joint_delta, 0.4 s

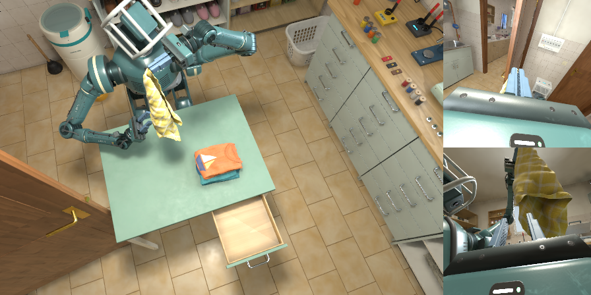R joints 38 47 -59 122 28 45 -139, 342 -40 1101, -2 70 71, 100 2 1, 40. L joints 139 44 -78 88 -45 46 -1, 391 53 1463, 41 -91 -8, -91 -41 -1, 3. Torso joints 316. Base. Camera 1015 108 2184, -39 11 -92, 26 97 0

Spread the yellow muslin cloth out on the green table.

R560460459436478564588503 L500500500500500500500503 B500500500
